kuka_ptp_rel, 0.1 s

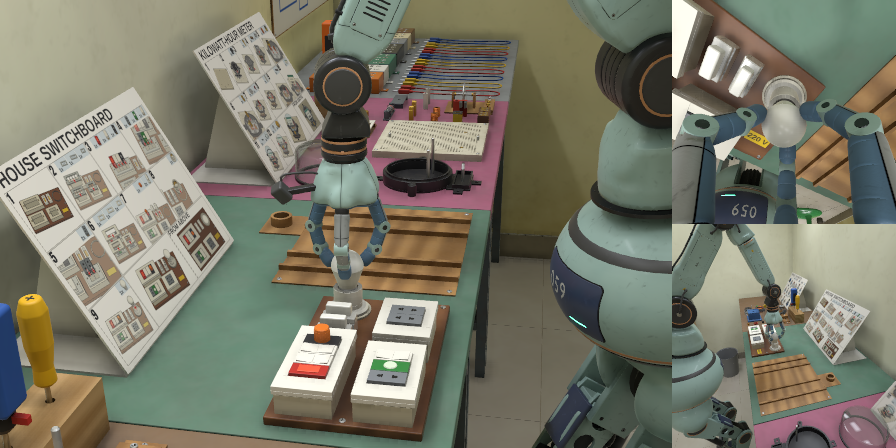R joints 9 22 125 4 25 98, 372 -61 87, 0 1 -100, -34 -94 -1, 38, tips 0 -27 146, 25 11 146, -21 17 146. Torso joints 285. Base. Camera 613 1020 611, -19 -90 -39, -98 22 -3

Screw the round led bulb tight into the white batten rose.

PTP_REL {A1 0.13, A2 -0.06, A3 0.09, A4 0.12, A5 -0.08, A6 11.40}
GRIP(23.4)
SET_middle({middle_x -1.1, middle_y -1.4, middle_z 1.0})
